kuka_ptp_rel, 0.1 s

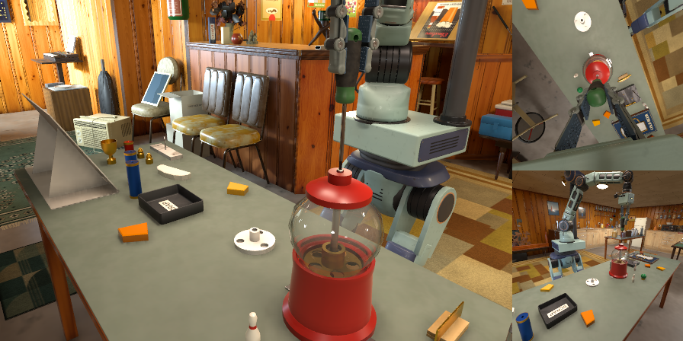R joints -42 21 -13 75 4 85 127, 457 278 444, 1 0 -100, -99 13 -1, 30. Torso joints 380. Base. Camera 864 665 486, -51 -78 -36, -84 55 0

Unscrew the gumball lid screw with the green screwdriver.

PTP_REL {A1 1.22, A2 -0.43, A3 1.86, A4 0.46, A5 -0.74, A6 -0.36, A7 -10.89}
GRIP(0.0)
